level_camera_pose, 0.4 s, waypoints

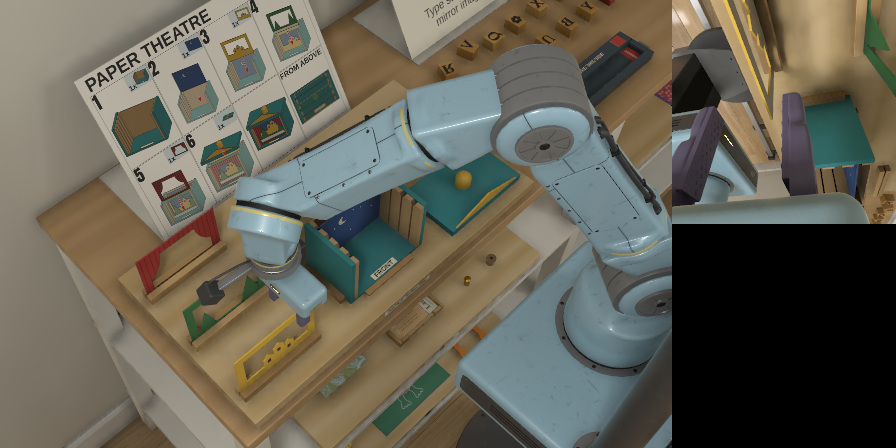R -79 994 577, 0 100 0, -69 0 72, 44. Camera 1156, 0 82 57, 100 0 0
R480749394500600500431500572044

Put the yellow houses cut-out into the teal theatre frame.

R479749392500600500431500572044
